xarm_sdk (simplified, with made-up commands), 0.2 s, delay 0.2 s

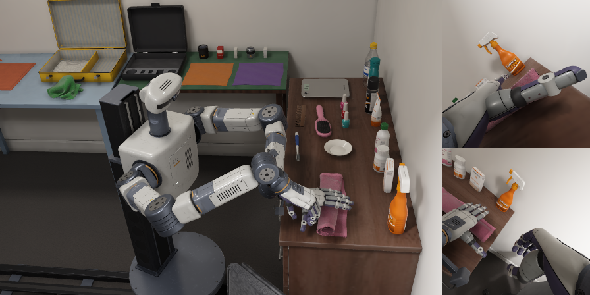R 673 -181 169, 0 0 -100, 93 37 0, 28, tips 15 25 124, 21 68 125, 4 68 125, -12 69 121, -28 71 109. L 686 2 1, 35 20 -91, -86 -31 -40, 96, tips 123 -5 34, 26 -144 96, 5 -153 101, -18 -145 97, -38 -123 85. Base. Camera 1037 -1205 1240, -42 69 -60, 88 46 -8
right.set_servo_cartesian([672.6, -180.7, 169.2, -179.9, -0.3, 111.9])
right.set_gripper_position(248)
right.move_thumb(15.0, 25.2, 124.1)
right.move_index(21.3, 68.1, 124.9)
right.move_middle(4.0, 68.5, 125.2)
right.move_ring(-12.4, 68.7, 121.4)
right.move_little(-27.6, 70.9, 109.2)
left.set_servo_cartesian([685.8, 1.7, 0.7, -156.3, 3.8, -68.6])
left.set_gripper_position(850)
left.move_thumb(122.9, -4.9, 33.7)
left.move_index(26.3, -144.0, 96.3)
left.move_middle(4.6, -153.4, 101.5)
left.move_ring(-17.6, -145.0, 97.4)
left.move_little(-38.5, -123.5, 84.5)
base.move(0.0, 0.0, 0.0)

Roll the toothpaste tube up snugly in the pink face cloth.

right.set_servo_cartesian([672.6, -181.2, 168.9, -179.9, -0.2, 111.9])
right.set_gripper_position(249)
right.move_thumb(15.0, 25.2, 124.0)
right.move_index(21.4, 68.3, 124.8)
right.move_middle(4.0, 68.3, 125.1)
right.move_ring(-12.3, 68.8, 122.0)
right.move_little(-27.6, 71.1, 109.2)
left.set_servo_cartesian([616.9, -26.8, 3.0, -156.5, 3.9, -68.5])
left.move_thumb(122.9, -4.1, 33.4)
left.move_index(26.2, -143.0, 97.3)
left.move_middle(4.5, -153.3, 101.7)
left.move_ring(-17.9, -144.8, 97.1)
left.move_little(-38.3, -123.6, 84.3)
base.move(-0.1, 0.0, 0.0)
